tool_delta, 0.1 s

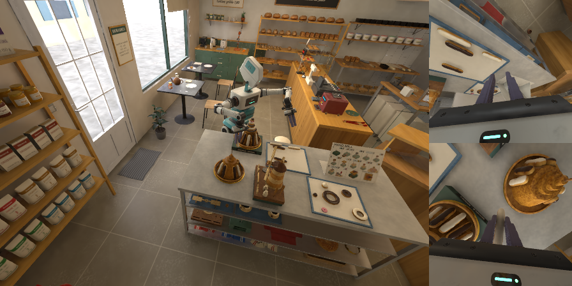R 254 996 1233, 2 100 -2, -90 1 -44, 24. L 856 980 1512, 34 78 -53, 84 0 54, 31. Base. Camera 1202, 3 64 77, 100 -5 0

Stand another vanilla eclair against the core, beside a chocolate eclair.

R499512511499496535497 L500500500 B500500500
